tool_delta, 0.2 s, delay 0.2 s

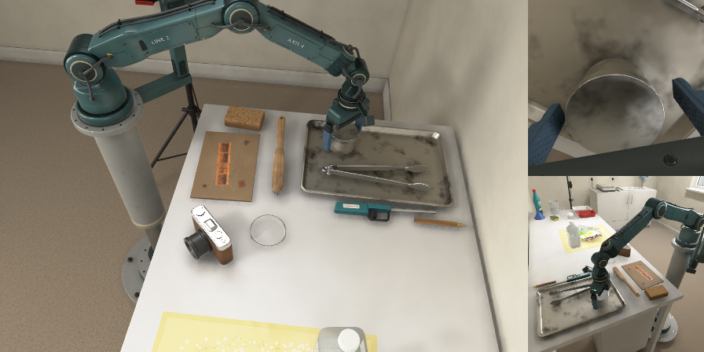R 219 844 822, -1 100 0, -80 -1 -60, 110. Camera 883, 0 78 63, 100 0 0

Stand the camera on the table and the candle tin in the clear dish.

R500500500500500500451
